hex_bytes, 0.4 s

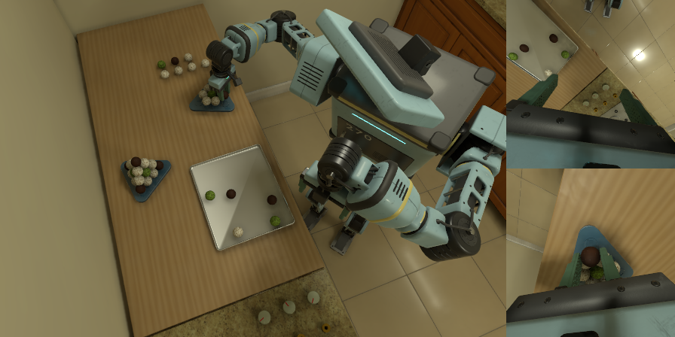R -118 1077 911, 0 100 1, -52 1 -85, 33. L 171 825 350, 0 100 0, 79 0 -61, 110. Base. Camera 1151, 0 88 47, 100 1 0

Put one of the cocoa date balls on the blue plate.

7F780E966800800800B82800800800800800800000800800800
